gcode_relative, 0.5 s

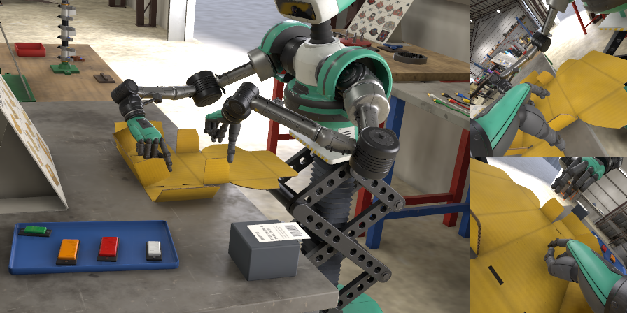R 549 -16 3, -4 10 -99, -37 92 11, 0, tips 33 78 95, 29 110 121, 5 40 64, -10 38 58, -22 37 55. L 401 144 106, 1 -17 -98, 1 98 -17, 96, tips 15 10 124, 24 -100 126, 6 -102 125, -10 -40 66, -21 -39 60. Base. Camera 1019 1712 688, -36 -87 -34, -93 35 9

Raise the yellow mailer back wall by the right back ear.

T2 G91 G1 X-0.2 Y-1.3 Z-14.4 A0.0 B0.0 C0.0 S60.1
T2 M100 (thumb) -0.2 -11.4 0.1
T2 M100 (index) 0.1 16.6 0.1
T2 M100 (middle) -0.1 18.7 0.0
